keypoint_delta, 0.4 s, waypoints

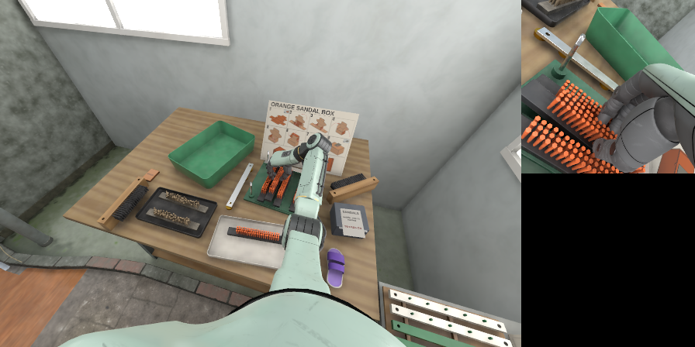R 78 714 625, -5 100 7, -93 -7 36, 17, tips 20 39 148, 31 75 150, 8 75 150, -14 52 68. Base. Head 28 48. Camera 784, 0 74 67, 100 0 0

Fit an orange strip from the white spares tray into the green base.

R501502502504501497496500501t500497500i500502500m500501500r500500500 B500500500
